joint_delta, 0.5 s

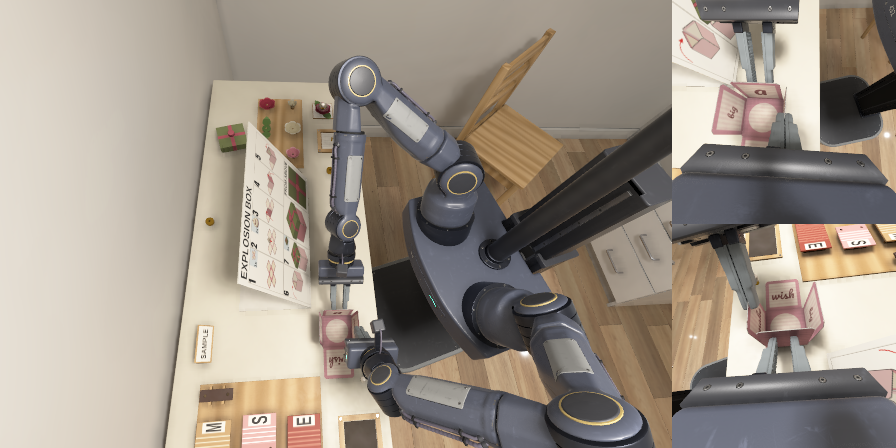R joints 23 50 32 121 -11 2 112, 423 -8 57, 20 68 -71, 96 -29 0, 18. L joints 5 38 6 114 21 34 54, 400 73 73, -7 -58 -81, -95 28 -11, 0. Torso joints 533. Base. Camera 567 146 923, -22 -39 -89, -94 32 9

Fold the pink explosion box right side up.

R394574448442528450511500 B500500500
